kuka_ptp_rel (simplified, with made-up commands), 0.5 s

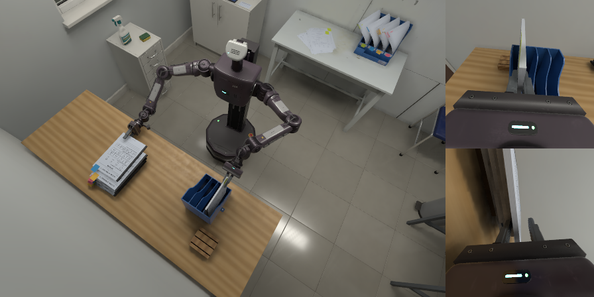R joints 69 65 -109 65 38 -4 -174, 718 -503 862, 100 1 0, 0 1 100, 36. L joints 104 57 -100 92 -29 -24 -71, 747 265 1030, 93 -9 -37, -10 -100 0, 9. Torso joints 593. Base. Camera 1116 398 2256, -41 -18 -89, -46 89 3

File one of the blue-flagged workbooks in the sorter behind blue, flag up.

R: PTP_REL {A1 0.08, A2 0.00, A3 0.01, A4 0.01, A5 -0.12, A6 0.00, A7 -0.01}
L: PTP_REL {A1 1.77, A2 -0.38, A3 -3.40, A4 -0.11, A5 1.23, A6 0.59, A7 1.39}
L: GRIP(0.0)
